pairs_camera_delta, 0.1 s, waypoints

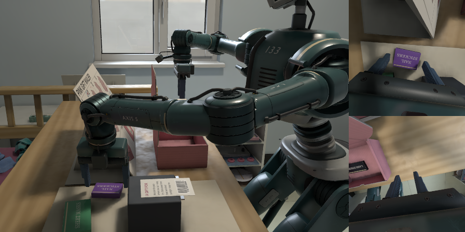R 27 -84 1257, -1 95 31, -12 -31 94, 35. L -170 165 829, -1 86 50, 100 2 -2, 86. Base. Camera 458, 2 -95 -31

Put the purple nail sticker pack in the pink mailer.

R: position x=+1 y=+0 z=+0 rotation rx=-0.1 ry=-0.1 rz=+0.4 | L: position x=+0 y=+17 z=+6 rotation rx=+0.0 ry=-0.1 rz=+0.1 | base forward=+0 left=+0 turn_left=+0.0
